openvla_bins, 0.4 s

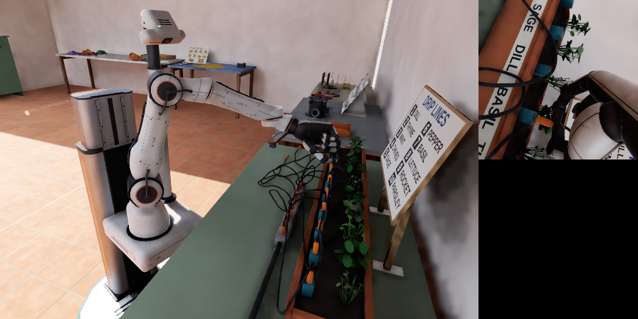R 354 9 1040, 47 74 -48, 84 -22 49, 0, tips 26 59 153, 34 75 158, 9 64 89, -14 61 79, -31 60 72. Base. Camera 1420, 3 -90 -43

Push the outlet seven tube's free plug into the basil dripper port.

128 126 128 128 119 124 0 128 128 128 128 128 128 128 128 128 128 128 128 128 128 128 128 128 128
